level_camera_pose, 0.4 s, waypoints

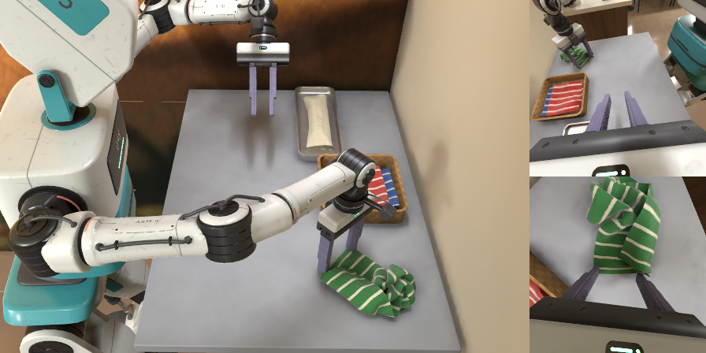R 164 921 719, -4 100 -4, -72 -6 -69, 88. L -4 760 1046, 0 70 -71, -100 0 1, 33. Base. Camera 938, 0 68 73, 100 0 0
R541730430496600496428494431088 L499690511500570429400500501033 B500500500

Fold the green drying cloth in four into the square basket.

R542731430496600496428494431078
